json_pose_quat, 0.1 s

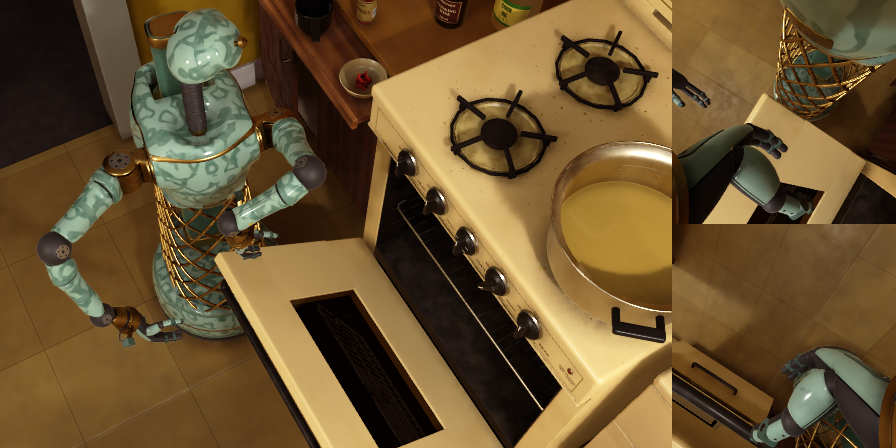R 338 -173 194, 15 98 -15, -3 -15 -99, 69, tips 13 -2 104, 18 80 105, 4 80 105. L 257 81 330, -2 80 -59, 10 59 80, 60, tips 12 -3 104, 18 -75 105, 3 -76 105. Camera 1214 -192 2097, -46 22 -86, 36 93 4
{"right": {"position": [0.338, -0.173, 0.194], "rotation": [0.650, -0.757, 0.059, -0.047], "gripper": 0.069, "thumb": [0.013, -0.002, 0.104], "index": [0.018, 0.080, 0.105], "middle": [0.004, 0.080, 0.105]}, "left": {"position": [0.257, 0.081, 0.330], "rotation": [0.032, -0.039, -0.892, -0.449], "gripper": 0.060, "thumb": [0.012, -0.003, 0.104], "index": [0.018, -0.075, 0.105], "middle": [0.003, -0.076, 0.105]}}

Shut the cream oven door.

{"right": {"position": [0.349, -0.184, 0.189], "rotation": [0.640, -0.763, 0.071, -0.060], "gripper": 0.070}, "left": {"position": [0.240, 0.051, 0.329], "rotation": [0.047, -0.023, -0.900, -0.433], "thumb": [0.013, -0.003, 0.104], "middle": [0.003, -0.075, 0.105]}}
